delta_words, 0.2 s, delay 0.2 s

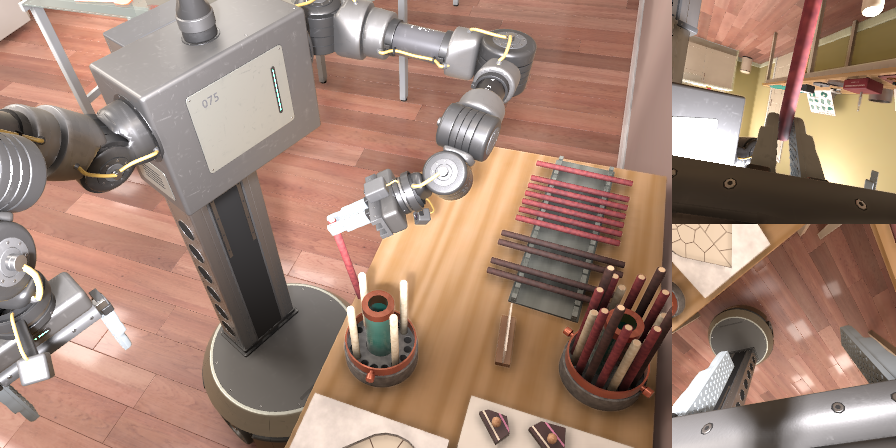R -358 565 323, 0 100 0, -70 0 -71, 110. L -71 714 672, -92 39 -6, 5 -3 -100, 13. Base. Camera 1813, -7 73 68, 100 10 0

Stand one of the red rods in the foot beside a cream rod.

R near 1 L left 11 down 1 near 81 tipaway 1 ccw 3 tipleft 8 close 13 B500500500
